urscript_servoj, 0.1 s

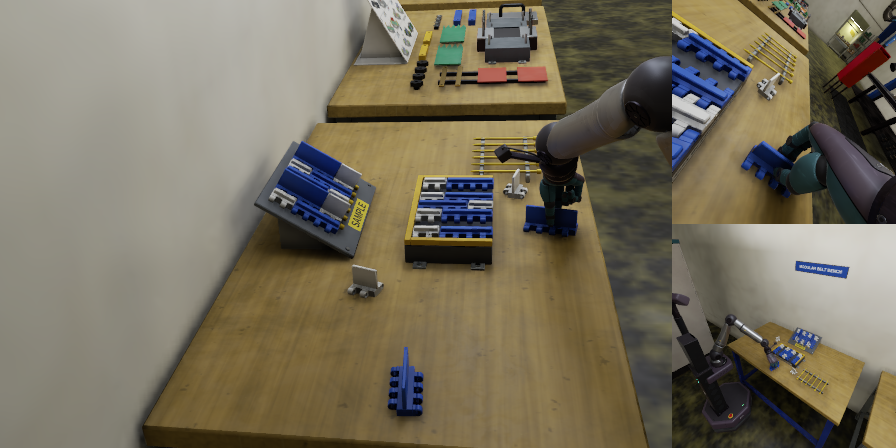R joints 13 35 -46 98 -8 32 59, 360 -440 28, 1 0 -100, -18 -98 0, 1, tips 15 38 124, 24 55 125, 6 54 125, -10 40 61, -21 40 55. Torso joints 531. Base. Camera 471 1023 766, 20 -87 -45, -98 -18 -8
servoj([0.2303, 0.6029, -0.7953, 1.7154, -0.1481, 0.5549, 1.0280])
rq_move(252)
set_thumb([0.015, 0.038, 0.124])
set_index([0.024, 0.055, 0.125])
set_middle([0.006, 0.054, 0.125])
set_ring([-0.010, 0.040, 0.061])
set_little([-0.021, 0.040, 0.055])
set_torso([0.531])
set_base([0.000, 0.000, 0.0000])

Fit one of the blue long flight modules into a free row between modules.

servoj([0.2316, 0.6016, -0.7949, 1.7135, -0.1479, 0.5568, 1.0265])
rq_move(255)
set_thumb([0.017, 0.054, 0.119])
set_index([0.022, 0.048, 0.123])
set_middle([0.005, 0.046, 0.121])
set_ring([-0.010, 0.040, 0.059])
set_little([-0.021, 0.040, 0.054])
